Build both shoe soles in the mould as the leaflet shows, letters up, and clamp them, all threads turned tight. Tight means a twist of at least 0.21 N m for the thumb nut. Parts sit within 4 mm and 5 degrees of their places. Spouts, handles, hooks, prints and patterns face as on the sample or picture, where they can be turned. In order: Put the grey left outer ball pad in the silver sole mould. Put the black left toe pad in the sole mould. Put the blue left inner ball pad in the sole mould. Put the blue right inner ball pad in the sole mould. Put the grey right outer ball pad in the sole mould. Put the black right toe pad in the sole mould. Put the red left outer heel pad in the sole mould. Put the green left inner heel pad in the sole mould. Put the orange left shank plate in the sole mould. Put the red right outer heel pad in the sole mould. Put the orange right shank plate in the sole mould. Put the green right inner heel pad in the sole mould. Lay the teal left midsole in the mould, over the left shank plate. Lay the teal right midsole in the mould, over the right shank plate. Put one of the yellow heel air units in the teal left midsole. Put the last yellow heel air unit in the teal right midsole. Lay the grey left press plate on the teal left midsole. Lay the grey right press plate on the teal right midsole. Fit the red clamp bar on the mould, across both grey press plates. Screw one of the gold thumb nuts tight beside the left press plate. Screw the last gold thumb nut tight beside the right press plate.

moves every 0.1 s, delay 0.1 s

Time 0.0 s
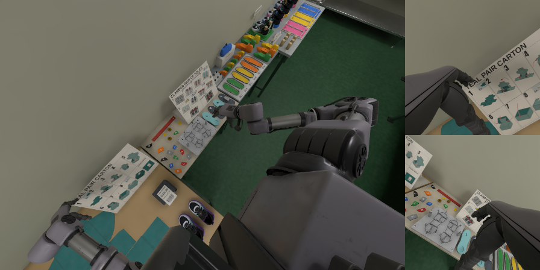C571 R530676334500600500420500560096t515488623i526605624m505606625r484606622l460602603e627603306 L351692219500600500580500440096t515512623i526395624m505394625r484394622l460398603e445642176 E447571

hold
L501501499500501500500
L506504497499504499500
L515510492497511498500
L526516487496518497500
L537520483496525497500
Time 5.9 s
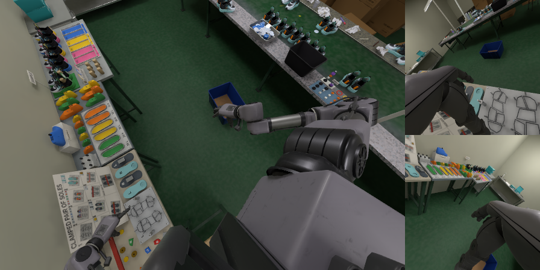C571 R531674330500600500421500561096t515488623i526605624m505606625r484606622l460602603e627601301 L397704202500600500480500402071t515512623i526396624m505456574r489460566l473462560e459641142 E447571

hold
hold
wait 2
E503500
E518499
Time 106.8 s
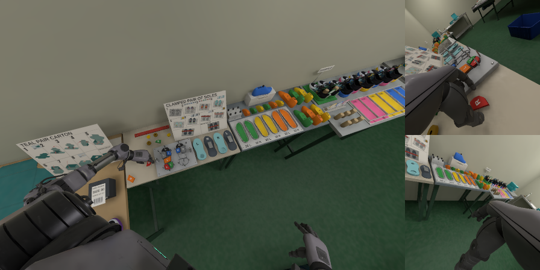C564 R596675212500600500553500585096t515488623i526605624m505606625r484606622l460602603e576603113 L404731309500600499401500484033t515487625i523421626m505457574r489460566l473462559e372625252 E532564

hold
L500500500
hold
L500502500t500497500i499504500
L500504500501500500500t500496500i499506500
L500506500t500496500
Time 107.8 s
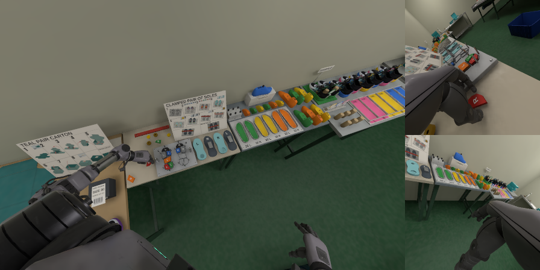C564 R596675212500600500553500585096t515488623i526605624m505606625r484606622l460602603e576603113 L404734309500600500401500484024t515482625i523428626m505457574r489460566l473462559e374628252 E532564

Lr500500501l500500501
Li500497500m500500501r500500502l500500501
Lr500500501
Li500499500
Lt500496500i500504500
Lt500495500
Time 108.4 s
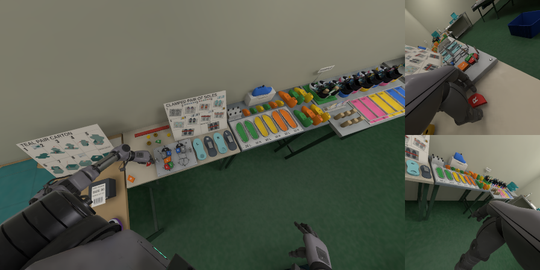C564 R595674214500600500553500585096t515488623i526605624m505606625r484606622l460602603e575602115 L404733311500600500401500484023t515480625i523427625m505457574r489460566l473462560e375627254 E532564

Li500505500
Lt500495500i500504500
Lt500495500i500504500
Lt500495500i500505500
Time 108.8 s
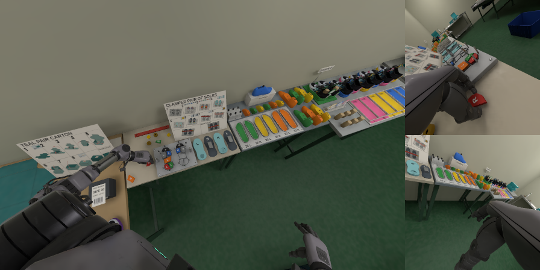C564 R595674214500600500553500585096t515488623i526605624m505606625r484606622l460602603e575602115 L404733311500600500401500484016t515476625i522433626m505457574r489460566l473462560e375627254 E532564

Lt500494500i500505500
Lt500497500i500502500
Lt501495499i500504499m500500499r500500499l500500499
Lt501494498m500500497r500500497l500500498
Lt501492498i500506498l500500497
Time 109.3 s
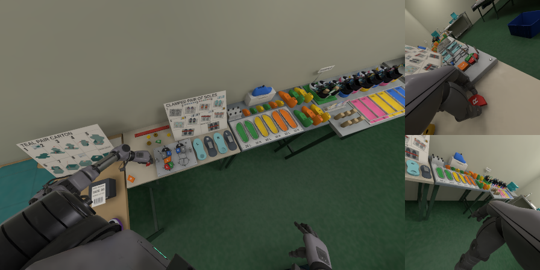C564 R595674214500600500553500585096t515488623i526605624m505606625r484606622l460602603e575602115 L404733311500600500401500484012t515474625i522436626m505457574r489460566l473462559e374627254 E532564

Lm500500497r500500497
Lm500500497r500500497l500500498
Lm500500497r500499498l500499498
hold
L500498500
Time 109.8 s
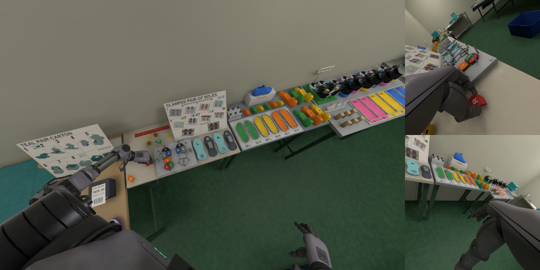C564 R595674214500600500553500585096t515488623i526605624m505606625r484606622l460602603e575602115 L404733311500600500401500484012t515473625i522436625m505456569r489459561l473462555e374627254 E532564

L500493500
L500484500
L499473501
L499465501
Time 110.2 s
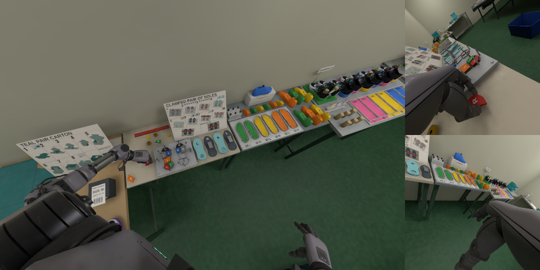C564 R596675212500600500553500585096t515488623i526605624m505606625r484606622l460602603e576603113 L404730309500600500401500484011t515473624i522436625m505457568r489459561l473462555e372626252 E532564

L500461501
L503461500
L506464500
L515470500
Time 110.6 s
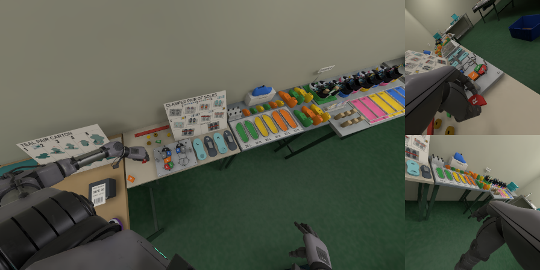C564 R595674214500600500553500585096t515488623i526605624m505606625r484606622l460602603e575602115 L404714311500600501401500484011t515473624i522436625m505457568r489459561l473462555e361608258 E532564

L528481500
L541491500
L549497501500499500500
L552499502
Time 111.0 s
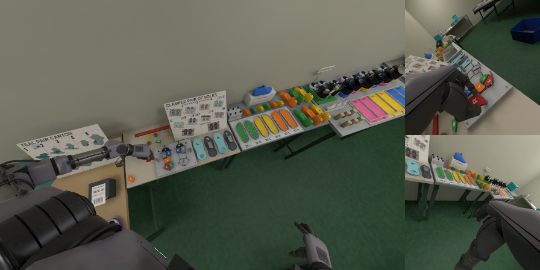C564 R595674214500600500553500585096t515488623i526605624m505606625r484606622l460602603e575602115 L417706311500600500401500484011t515473624i522436625m505457568r489459561l473462555e359601261 E532564

L552500502500499500500
L551501502500499500500
L552502502
L553506502501499500500
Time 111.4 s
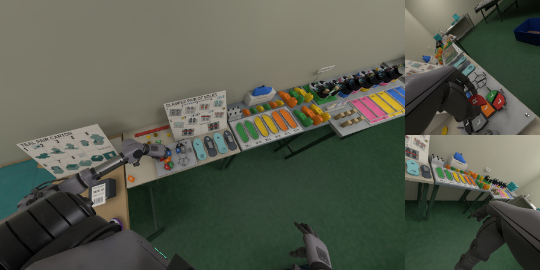C564 R595674214500600500553500585096t515488623i526605624m505606625r484606622l460602603e575602115 L438707312500600500401500483011t515473624i522436625m505457568r489459561l473462555e370624249 E532564

L552514502
L551522502500499500500
L549527501500499500500
L540524501
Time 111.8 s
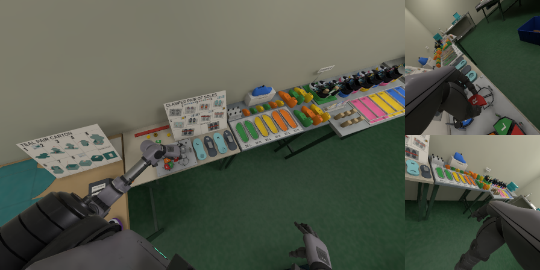C564 R595674214500600500553500585096t515488623i526605624m505606625r484606622l460602603e575602115 L459713313500600500402500482011t515473624i522436625m505457568r489459561l473462555e395644242 E532564

L529518500
L515510501
L505505500
hold
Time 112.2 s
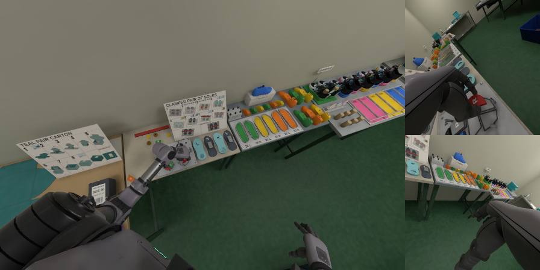C564 R595675212500600500553500585096t515488623i526605624m505606625r484606622l460602603e576603113 L470721311500600500402500481011t515473624i522436625m505457568r489459561l473462555e413652238 E532564

hold
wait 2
L500505500500499500500
L500511500500498499500
L501517500500497499500
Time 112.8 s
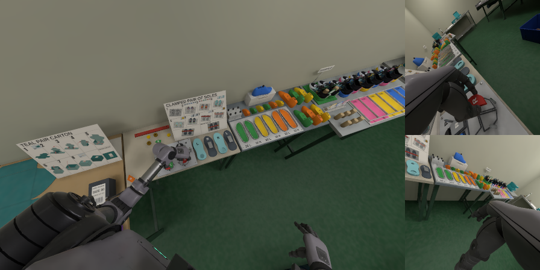C564 R595674214500600500553500585096t515488623i526605624m505606625r484606622l460602603e575602115 L469720313500600500402500481011t515473624i522436625m505457568r489459561l473462555e413651240 E532564

L501518500500497500500
L501515500
L501510500
L500506500
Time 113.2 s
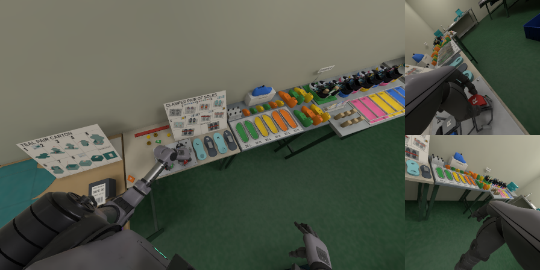C564 R595674214500600500553500585096t515488623i526605624m505606625r484606622l460602603e575602115 L470727313500600500403500477011t515473624i522436625m505457568r489459561l473462555e416652240 E532564

L500504500
hold
hold
hold
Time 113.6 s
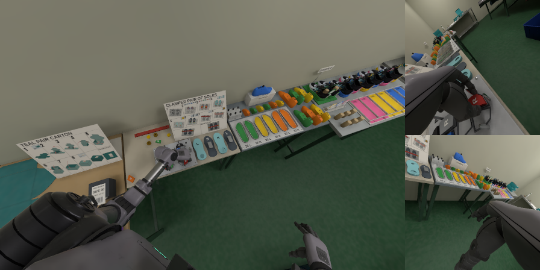C564 R595674214500600500553500585096t515488623i526605624m505606625r484606622l460602603e575602115 L470729313500600500403500478011t515473624i522436625m505457568r489459561l473462555e417652240 E532564

Lt501495499i500504499r500500499
Lt500498500i500501500
Lt500501500i500499500r500500501
L500500500r500500501
Lt500501500
Lt500502500i500499500
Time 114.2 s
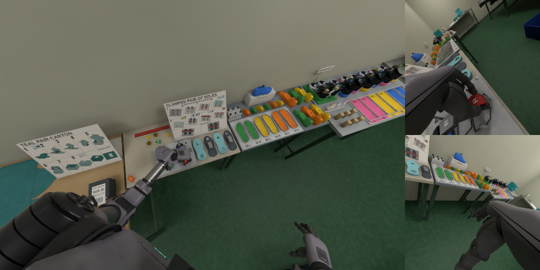C564 R596675212500600500553500585096t515488623i526605624m505606625r484606622l460602603e576603113 L470730311500600500403500477013t515473625i522434626m505457568r489459561l473462555e417653238 E532564

Lt500504500i500497500
Lt501508500i501493500m500500502r500500501l500500501
Lt501510500i501491500m500500504r500501503l500501503
Lt500510500i501489500m500500505r500501503l500501504
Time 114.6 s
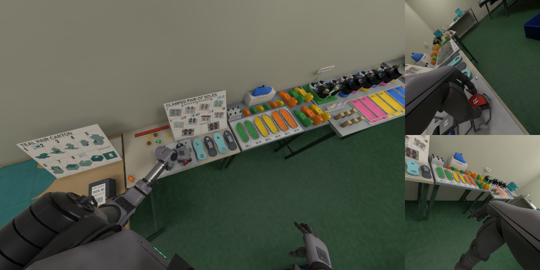C564 R595674214500600500553500585096t515488623i526605624m505606625r484606622l460602603e575602115 L470729313500600500403500478017t515476625i522432626m505457568r489459561l473462555e417652240 E532564

Lt500510500i501489500r500501503
Lm500500502r500500502
Ll500500501
Lt500504500m500500501
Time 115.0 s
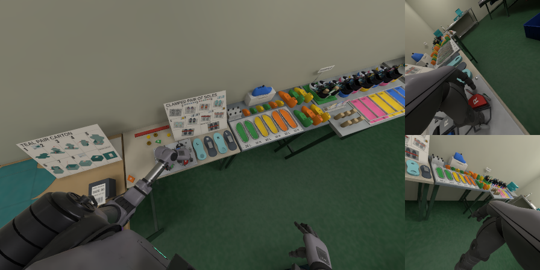C564 R596675212500600500553500585096t515488623i526605624m505606625r484606622l460602603e576603113 L470730311500600500403500477036t515488625i524418626m505457573r489460565l473462559e417653238 E532564

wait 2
L499499499t500504499
L499495499
L499489499t500505499
L498480500
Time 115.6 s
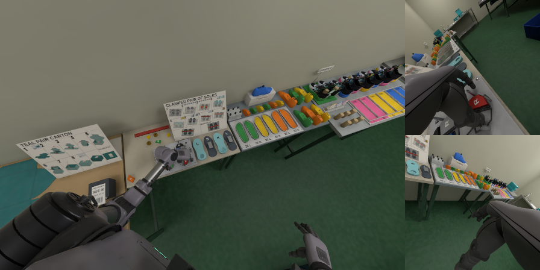C564 R596675212500600500553500585096t515488623i526605624m505606625r484606622l460602603e576603113 L470730311500600500403500477037t515489624i524417626m505457574r489460566l473462559e417653238 E532564

L498473500t500502500
L494476498t500498501
L486485495500502500500
L472493491500505500500
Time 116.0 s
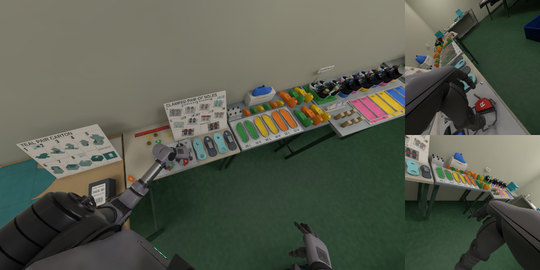C564 R595674214500600500553500585096t515488623i526605624m505606625r484606622l460602603e575602115 L469719312500600501403500477041t515493624i524417626m505457574r489460566l473462559e412651238 E532564

L459498488500507500500t500499500
L449500485499508500500
L448501484499508499500
L447500484500508499500
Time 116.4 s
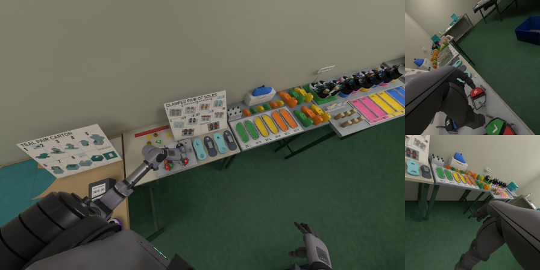C564 R595674214500600500553500585096t515488623i526605624m505606625r484606622l460602603e575602115 L454717308500600500401500486039t515491625i524417626m505457574r489460566l473462559e395644238 E532564

L447500484500508500500
L446500484500508500500
L447501485499508500500
L447501484499508500500
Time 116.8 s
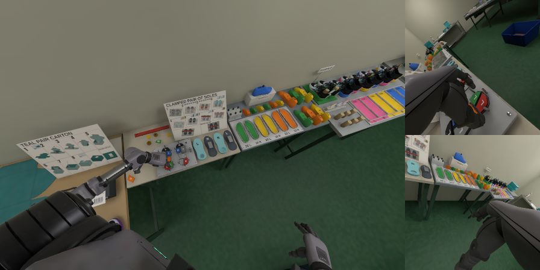C564 R595674214500600500553500585096t515488623i526605624m505606625r484606622l460602603e575601115 L433717301500600501400500497039t515491624i524417626m505457574r489460566l473462559e373628243 E532564

L449500484500508500500
L448501483500509500500
L446502484500509500500
L448507484499508500500
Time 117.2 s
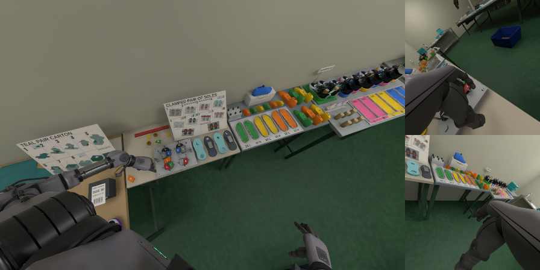C564 R595675212500600500553500585096t515488623i526605624m505606625r484606622l460602603e576603113 L411719293500600501400500509039t515491624i524417626m505457574r489460566l473462559e361611249 E532564

L448514484499508500500
L451522484499508500500
L454527485500508500500
L465523488500506500500
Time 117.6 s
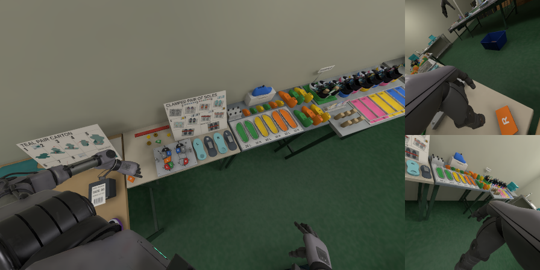C564 R595674214500600500553500585096t515488623i526605624m505606625r484606622l460602603e575602115 L389723288500600500402500520039t515491624i524417626m505457574r489460566l473462559e360607253 E532564

L478516493500504500500
L489509497
hold
hold
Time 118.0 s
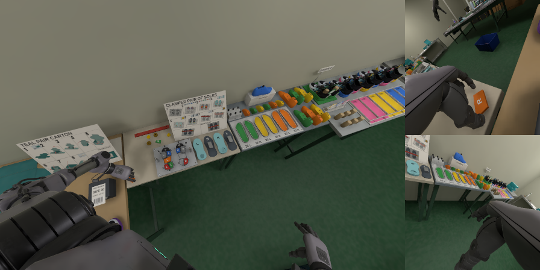C564 R595674214500600500553500585096t515488623i526605624m505606625r484606622l460602603e575602115 L379730285501600500404501526039t515491624i524417626m505457574r489460566l473462559e364615251 E532564

hold
L499505501t500498500i500503500
L498510501499500501500t500497500i500505500
L499509500t500497500
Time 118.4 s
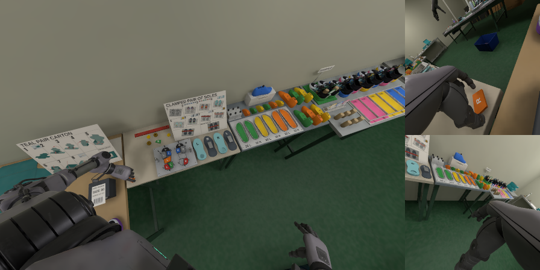C564 R595674214500600500553500585096t515488623i526605624m505606625r484606622l460602603e575602115 L379730285501600500404500527039t515491624i524417626m505457574r489460566l473462559e364616251 E532564

L500505500t500497500i500505500
Lt500497500i500505500
Lt500497500i500505500
Lt500497500i500505500
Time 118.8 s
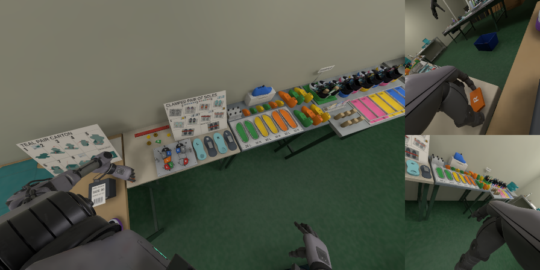C564 R595674214500600500553500585096t515488623i526605624m505606625r484606622l460602603e575602115 L378733285500600499404500527032t515487624i523423626m505457574r489460566l473462559e367619251 E532564

Lt500496500i500505500
Lt500496500i500505500
Li500504499m500500499
L501500501i500505499m500500497r500500498l500500498
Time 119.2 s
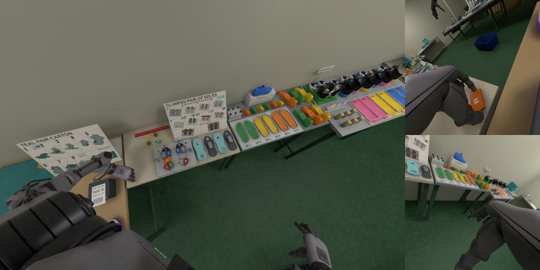C564 R595674214500600500553500585096t515488623i526605624m505606625r484606622l460602603e575602115 L378733285500600499404500527028t515485625i523427626m505457574r489460566l473462559e367619251 E532564

L505496503t501494499i500506499r500500497
L513489506500498500500m500500497l500500497
L523479511500495500500m500500497r500500497
L532472516500493500500
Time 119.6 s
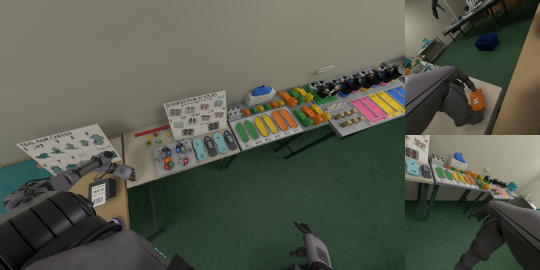C564 R596675212500600500553500585096t515488623i526605624m505606625r484606622l460602603e576603113 L381733284500600499403500526027t515484624i523427626m505457571r489460563l473462557e366618249 E532564

L538467518500492500500m500500498r500499498l500499498
L540466518500491500500
L542466518500491499500
L542470519500491499500
